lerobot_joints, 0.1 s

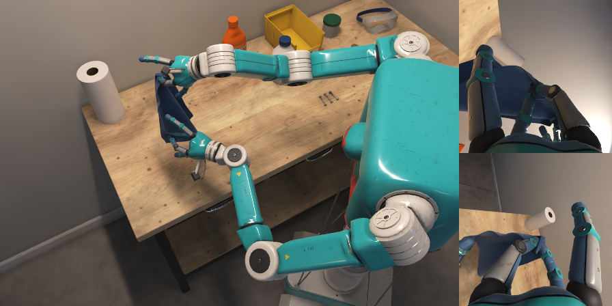R joints 83 1 -22 61 0 -85 128, 686 -13 1312, 86 -4 -50, -1 -100 7, 0, tips 0 -2 124, 75 0 123, 0 11 124, -75 0 122. L joints 50 22 -50 91 -25 -55 -21, 651 65 1155, 99 -16 -4, 16 98 8, 0, tips 0 5 124, 82 0 119, 0 -3 127, -82 0 119. Torso joints 570. Camera 240 684 2070, 20 -54 -82, -96 -29 -5
{"right_j1.pos": 82.6, "right_j2.pos": 1.2, "right_j3.pos": -21.6, "right_j4.pos": 61.4, "right_j5.pos": 0.0, "right_j6.pos": -85.0, "right_j7.pos": 127.8, "right_grip.pos": 0, "right_thumb_x.pos": 0.0, "right_thumb_y.pos": -1.5, "right_thumb_z.pos": 124.1, "right_index_x.pos": 74.8, "right_index_y.pos": 0.0, "right_index_z.pos": 122.5, "right_middle_x.pos": 0.0, "right_middle_y.pos": 10.8, "right_middle_z.pos": 124.3, "right_ring_x.pos": -75.2, "right_ring_y.pos": 0.0, "right_ring_z.pos": 121.8, "left_j1.pos": 50.2, "left_j2.pos": 22.5, "left_j3.pos": -50.2, "left_j4.pos": 91.5, "left_j5.pos": -24.9, "left_j6.pos": -55.3, "left_j7.pos": -21.1, "left_grip.pos": 0, "left_thumb_x.pos": 0.0, "left_thumb_y.pos": 5.0, "left_thumb_z.pos": 124.5, "left_index_x.pos": 82.4, "left_index_y.pos": 0.0, "left_index_z.pos": 118.6, "left_middle_x.pos": 0.0, "left_middle_y.pos": -3.1, "left_middle_z.pos": 126.7, "left_ring_x.pos": -82.3, "left_ring_y.pos": 0.0, "left_ring_z.pos": 118.6, "t1.pos": 570.2}

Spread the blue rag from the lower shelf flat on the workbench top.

{"right_j1.pos": 79.3, "right_j2.pos": 3.5, "right_j3.pos": -20.7, "right_j4.pos": 60.1, "right_j5.pos": 5.3, "right_j6.pos": -77.1, "right_j7.pos": 119.4, "right_grip.pos": 0, "right_thumb_x.pos": 0.0, "right_thumb_y.pos": 16.9, "right_thumb_z.pos": 111.8, "right_index_x.pos": 74.5, "right_index_y.pos": 0.0, "right_index_z.pos": 122.7, "right_middle_x.pos": 0.0, "right_middle_y.pos": -15.4, "right_middle_z.pos": 107.0, "right_ring_x.pos": -75.0, "right_ring_y.pos": 0.0, "right_ring_z.pos": 122.5, "left_j1.pos": 54.1, "left_j2.pos": 27.4, "left_j3.pos": -51.0, "left_j4.pos": 94.0, "left_j5.pos": -7.2, "left_j6.pos": -56.2, "left_j7.pos": -30.5, "left_grip.pos": 0, "left_thumb_x.pos": 0.0, "left_thumb_y.pos": -28.0, "left_thumb_z.pos": 94.7, "left_index_x.pos": 78.1, "left_index_y.pos": 0.0, "left_index_z.pos": 120.8, "left_middle_x.pos": 0.0, "left_middle_y.pos": 45.7, "left_middle_z.pos": 75.1, "left_ring_x.pos": -78.1, "left_ring_y.pos": 0.0, "left_ring_z.pos": 120.8, "t1.pos": 570.2}
